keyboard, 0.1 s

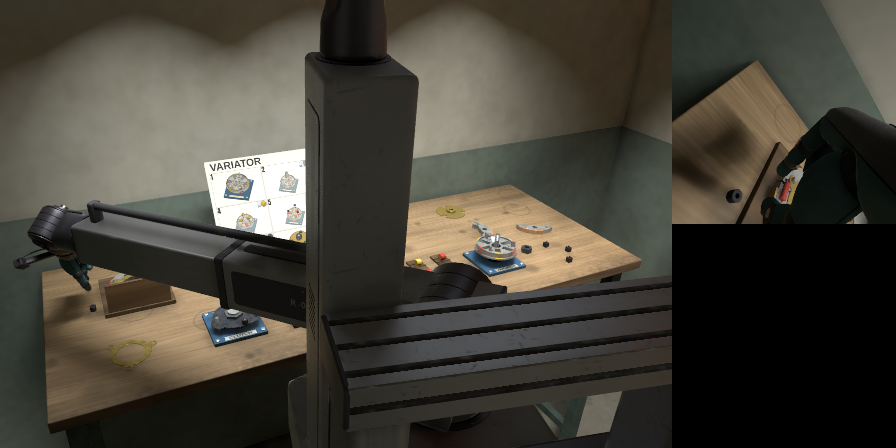R -550 744 1138, 24 97 11, -42 0 91, 9, tips 15 28 122, 16 67 123, 6 36 86, -9 31 78, -18 32 70. Base. Camera 1674, 1 46 89, 100 -2 0

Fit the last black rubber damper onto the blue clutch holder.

> f8 x1
